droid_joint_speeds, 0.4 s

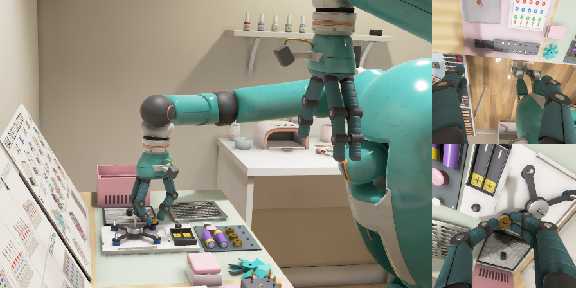R joints 84 53 -54 90 77 -96 28, 549 -184 45, 1 -1 -100, 91 41 1, 20, tips 0 -19 145, 12 18 146, -12 18 147. L joints 115 94 -56 114 -60 111 -35, 383 302 319, 0 0 -100, 0 -100 0, 126, tips 0 75 145, 12 -74 147, -12 -74 147. Torso joints 419. Base. Camera 746 1070 481, -25 -95 -21, -97 25 4

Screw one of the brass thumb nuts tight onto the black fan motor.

[0.05, 0.03, -0.08, -0.02, 0.06, 0.06, -2.06, 0.84, 0.000, 0.000, 0.000, 0.000, 0.000, 0.000, 0.000, 0.000, 0.000, 0.00, 0.00, 0.00, 0.00, 0.00, 0.00, 0.00, 0.00, 0.000, 0.000, 0.000, 0.000, 0.000, 0.000, 0.000, 0.000, 0.000, 0.000, 0.000, 0.000, 0.000]
